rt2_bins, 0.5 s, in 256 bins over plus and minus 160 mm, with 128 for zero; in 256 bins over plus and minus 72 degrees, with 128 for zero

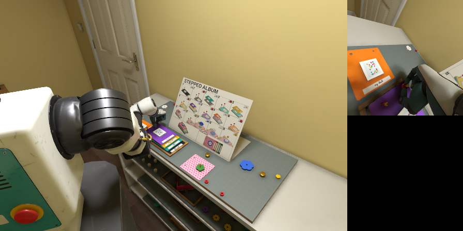R 619 -334 851, 0 0 -100, 87 -50 0, 4, tips 18 33 106, 18 60 107, 7 44 66, -10 42 58, -22 41 53. Base. Camera -358 -252 1558, 82 -15 -56, -24 -97 -8

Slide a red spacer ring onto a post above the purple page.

0 128 128 121 128 128 128 254 128 128 128 128 128 128 128 128 128 128 128 128 128 128 129 128 128 128
